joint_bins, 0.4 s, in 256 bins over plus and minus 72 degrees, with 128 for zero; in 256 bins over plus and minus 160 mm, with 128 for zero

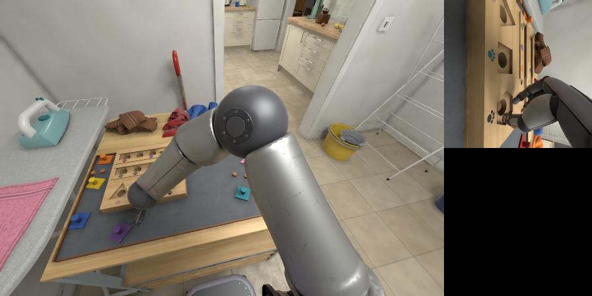R joints 133 -10 49 108 71 54 -95, 464 101 909, 28 -41 -87, 86 51 3, 11, tips 13 23 105, 13 56 105, 5 37 60, -8 34 55. Torso joints 727. Base. Head -12 47. Camera 129 -17 1400, 67 -15 -73, -21 -98 0

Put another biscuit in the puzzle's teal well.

128 128 128 128 128 128 128 34 128 128 128 128 128 128 128 128 129 128 128 128 128 128 128 128 128 128
